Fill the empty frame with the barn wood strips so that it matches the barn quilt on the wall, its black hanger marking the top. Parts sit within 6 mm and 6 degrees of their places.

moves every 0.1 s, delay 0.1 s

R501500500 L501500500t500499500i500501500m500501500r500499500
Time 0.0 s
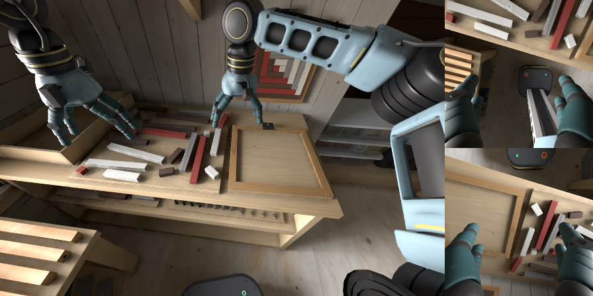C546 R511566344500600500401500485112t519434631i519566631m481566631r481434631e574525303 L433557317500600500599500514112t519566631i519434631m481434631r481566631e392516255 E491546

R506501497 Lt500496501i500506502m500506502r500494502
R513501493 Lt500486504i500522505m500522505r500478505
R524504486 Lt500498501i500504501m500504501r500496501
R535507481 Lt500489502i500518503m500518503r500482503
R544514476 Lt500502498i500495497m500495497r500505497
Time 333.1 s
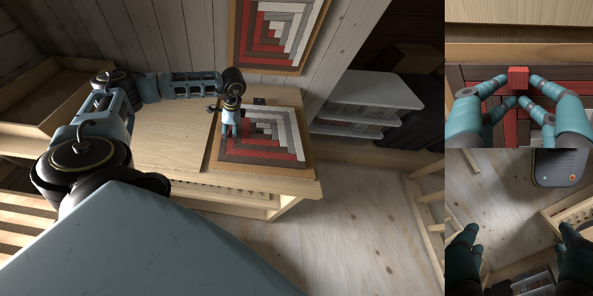C556 R608585227500600500421500562112t519434631i519566631m481566631r481434631e601552153 L508622354500600500513500599029t518522631i519477631m481490631r481506631e434562335 E538555

Lm500504500
Lt500499499i500502499m500501499r500498499
Lt500494498i500510497m500508496r500490495
Lt500489497i500517495m500515493r500483492
Lt500487496i500520493m500519490r500480489
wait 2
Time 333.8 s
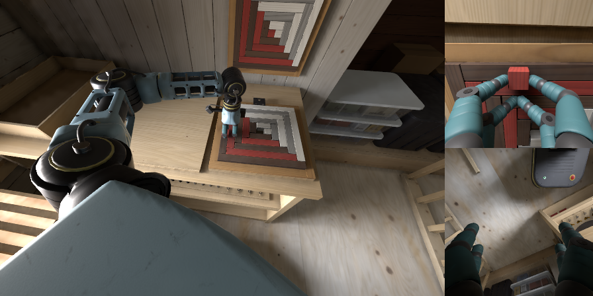C556 R608585227500600500421500562112t519434631i519566631m481566631r481434631e601552153 L508622354500600500513500599024t518520630i519479630m481493631r481503631e434562335 E538555

L500491499
L502483499
L513478501
L528480503
L545486506
L556493508
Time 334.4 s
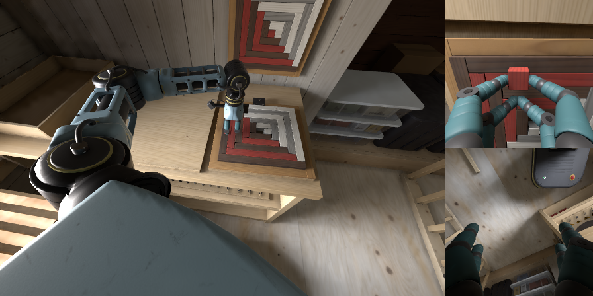C555 R608585227500600500421500562112t519434631i519566631m481566631r481434631e601552153 L512616355500600500513500599024t518520630i519479630m481493631r481503631e437561336 E538555

L561500508
L561506508
L555509507501499500500
L547510506
L537508504
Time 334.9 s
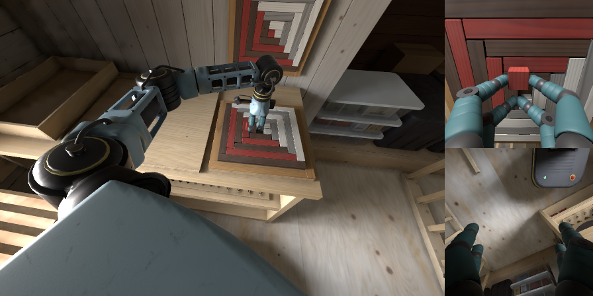C556 R608585227500600500421500562112t519434631i519566631m481566631r481434631e601552153 L537617359499600499512501599024t518520630i519479630m481493631r481503631e466563337 E538555

L527505502
L516502501
hold
hold
hold
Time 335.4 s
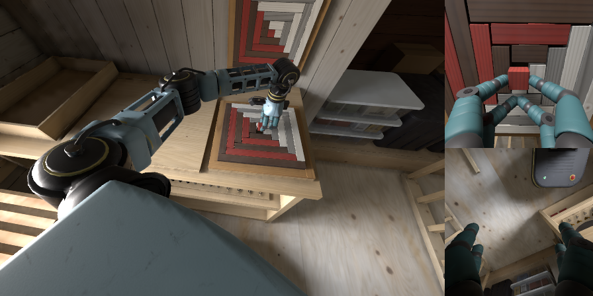C556 R608585227500600500421500562112t519434631i519566631m481566631r481434631e601552153 L546618360500600500512500599024t518520630i519479630m481493631r481503631e473563336 E538555

hold
L499505499
L499509499500501500500
L499512499
L500511499
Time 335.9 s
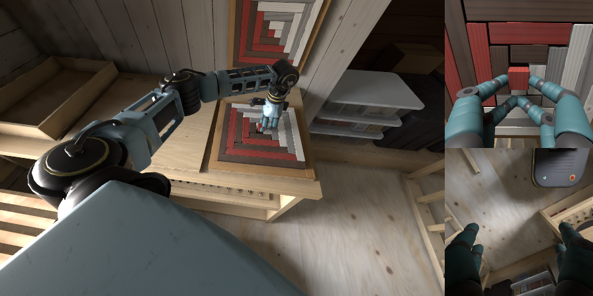C556 R608585227500600500421500562112t519434631i519566631m481566631r481434631e601552153 L546621360500600500513500599024t518520630i519479630m481493631r481503631e473564336 E538555

L500509498
L500506498
L500504498
L500504499t500491497i500514495m500514493r500486492
Lt500497499i500505499m500505498r500495498
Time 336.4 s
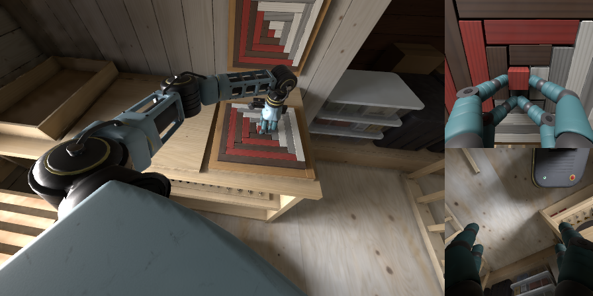C556 R608585227500600500421500562112t519434631i519566631m481566631r481434631e601552153 L546624360500600500513500599024t518520630i519479630m481493631r481503631e473565335 E538555

Lt500501500i500499500m500499500r500501500
Lt500503500i500497500m500497500r500503500
Lt500505500i500495500m500495500r500505500
Lt500509500i500491500m500484500r500520500
Lt500506500m500482500r500523500
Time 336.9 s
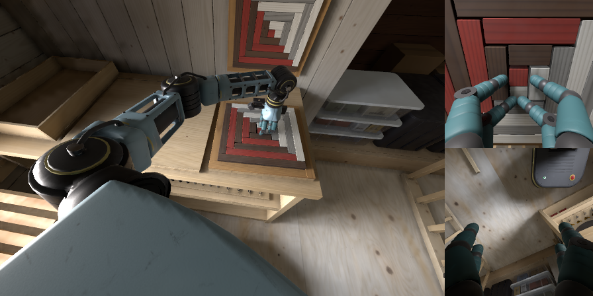C555 R608585227500600500421500562112t519434631i519566631m481566631r481434631e601552153 L546624361500600500513500599035t518526630i519474631m481487630r481509630e473565335 E538555

Lt500500501i500492500m500483500r500523500
Li500498501m500491501r500513500
Li500504500r500505500
Li500505500m500501500r500498500
Li500505500m500502500
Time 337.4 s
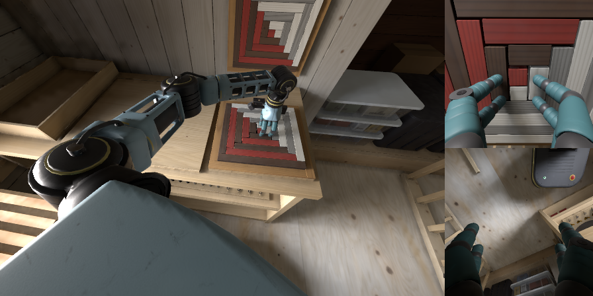C555 R608585227500600500421500562112t519434631i519566631m481566631r481434631e601552153 L546624361500600500513500599040t518527631i519471631m481472631r481529631e474565335 E538555

Lt500495499i500506499m500508499r500494500
Lt500489497i500513497m500515496r500487497
Lt500486495i500519494m500521493r500481494
L500496498t500503501i500497501m500496501r500503501
L500486498m500489503
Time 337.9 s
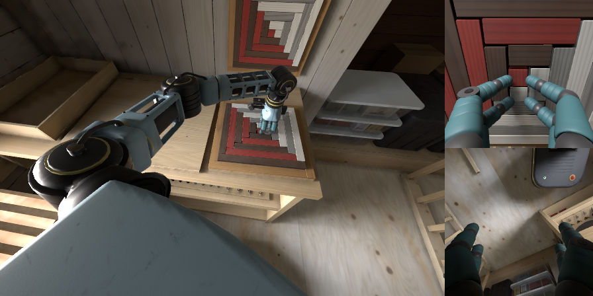C556 R608585227500600500421500562112t519434631i519566631m481566631r481434631e601552153 L546624360500600500513500599015t518517628i519486628m481488627r481515628e473565335 E538555

L498473498
L496461499
L491452499t500511500i500488500m500488500r500512500
L484445500t500513500i500487500m500486500r500513500
L472447501i500489500
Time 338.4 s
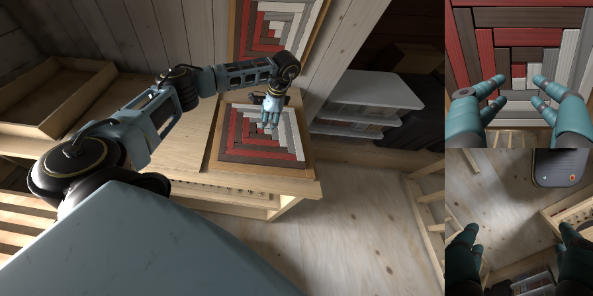C556 R608585227500600500421500562112t519434631i519566631m481566631r481434631e601552153 L544611361500600500513500599044t518530631i519471631m481471631r481530631e472561336 E538555

L457456502
L445471502
L436485503
L433494503
L431499503
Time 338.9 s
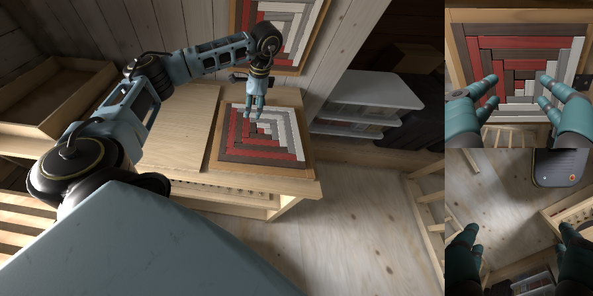C556 R608585227500600500421500562112t519434631i519566631m481566631r481434631e601552153 L522597362501600501513499599059t518538631i519463631m481462631r481537631e450555339 E538555

L430500503
L430500503
L430500503
L430500503
L435500503
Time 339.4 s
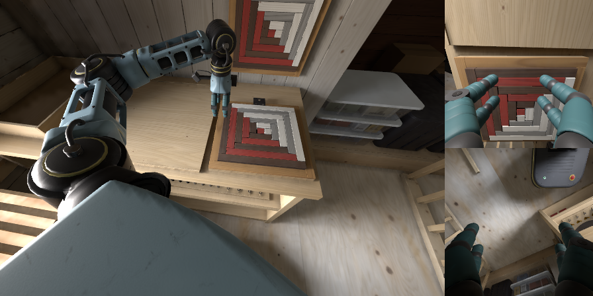C556 R608585227500600500421500562112t519434631i519566631m481566631r481434631e601552153 L497597364501600501513499599059t518538631i519463631m481462631r481538631e430554334 E538555

L442499502
L453499501
L465499501
L477500500
hold
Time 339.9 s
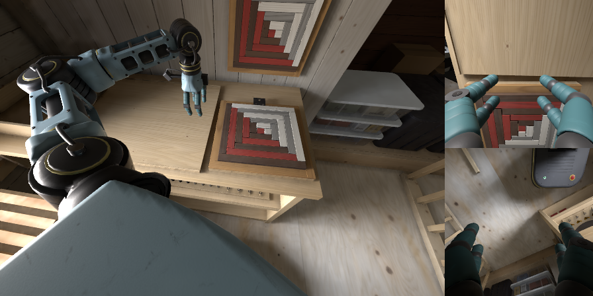C555 R608585227500600500421500562112t519434631i519566631m481566631r481434631e601552153 L475597366500600500513500599059t518538631i519463631m481462631r481538631e412551323 E538555

hold
L499499499
hold
hold
hold
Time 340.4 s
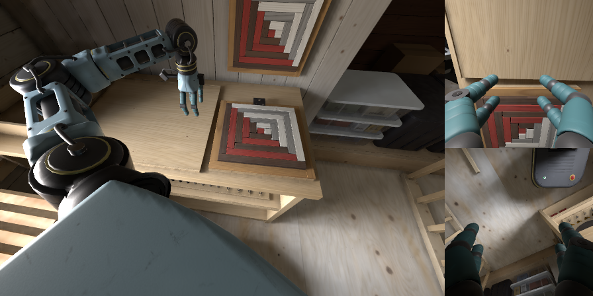C556 R608585227500600500421500562112t519434631i519566631m481566631r481434631e601552153 L474597366500600500513500599059t518538631i519463631m481462631r481538631e411550322 E538555

hold
hold
hold
hold
hold
